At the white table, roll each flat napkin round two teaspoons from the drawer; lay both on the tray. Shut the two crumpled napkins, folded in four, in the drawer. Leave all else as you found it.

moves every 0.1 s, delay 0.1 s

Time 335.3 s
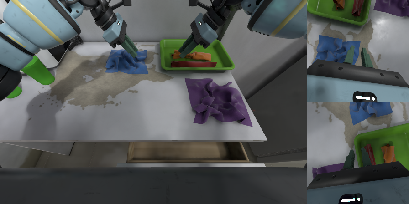C557 R525565352448586502499497600022e600524289 L480565353552585503500503400022e407539291 E500557

R454501499498500498500 L458501499497500502500
R454503500498500498500 L458504500497500502500
R456507501499500498500 L459508502498500502500
R457512502500500498500 L461513503499500503500
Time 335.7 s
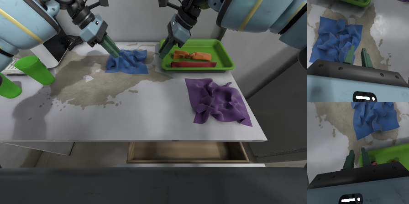C557 R505567352451587500499500600022e583523295 L461567353550587500500500400022e399539287 E500557

R461516503 L466518503500500503500
R468519503500500499500 L474521503
R481523503 L484523502
R491524502 L493522502
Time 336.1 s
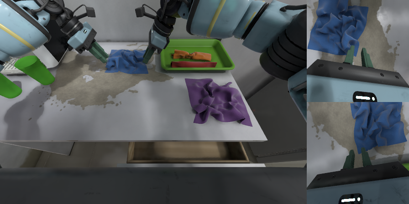C557 R491575353453588499499500600022e570527297 L450576354548588500500500400022e394543284 E500557

R497519501 L498518501500499501500
R499513501 L500512501
hold
R500502500 L500501500
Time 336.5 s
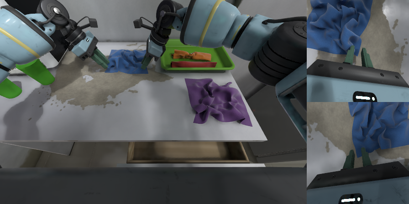C557 R490582353453588499499500600022e569531298 L449582354547588500501500400022e394545283 E500557

hold
hold
L500501499
R500501500 L500502498
R500502501 L500503496500501500500
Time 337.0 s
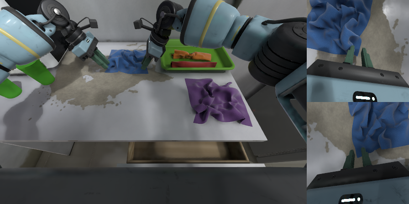C557 R490582353453588500499500600022e569531298 L449582354547588501501500400022e394545283 E500557

R500504501 L500504495
R500505500 L500505494
R500505500 L500506495
R500504501 L500507497
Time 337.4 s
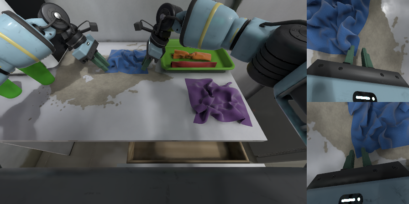C557 R490584354453588500499500600022e569532298 L449584352547588500500500400022e392547282 E500557

R500504501 L500508499e498500499
R500505501e499499500 L500508501
R500505501 L500506502
R500504501 L500504504
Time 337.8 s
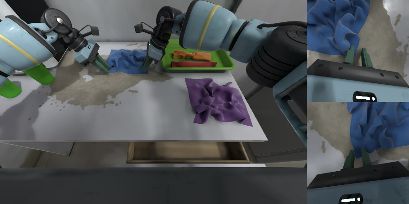C557 R490585354453588500499500600022e568532298 L449587352547588500500500400022e392547282 E500557

R499505500500500499500 L500502507
R500504500 L500501508
R500504500 L499500507
R500503501 L500500505
